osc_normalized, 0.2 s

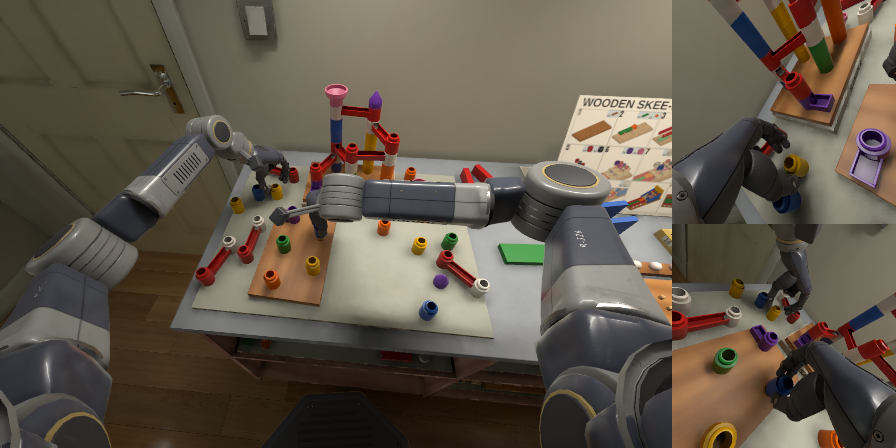R 512 15 893, 1 0 -100, 97 26 1, 23, tips 16 28 124, 23 66 125, 6 67 125, -11 43 56, -22 42 51. L 681 139 880, 0 1 -100, -71 70 0, 42, tips 15 -18 125, 24 -75 125, 6 -76 125, -10 -40 66, -21 -39 59. Base. Camera 110 -3 1407, 62 -3 -78, -5 -100 0

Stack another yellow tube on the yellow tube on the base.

[0.000, 0.002, -0.044, 0.000, 0.000, 0.000, 0.82, 0.000, 0.000, 0.000, 0.000, 0.000, 0.000, 0.000, 0.000, 0.000, 0.000, 0.000, 0.000, 0.000, 0.000, 0.000, 0.001, 0.002, -0.073, -0.004, 0.008, -0.005, 0.14, 0.000, -0.006, 0.000, 0.000, 0.006, 0.000, 0.000, 0.010, 0.000, 0.000, 0.000, 0.000, 0.000, 0.000, 0.000, 0.000, 0.000, 0.000]
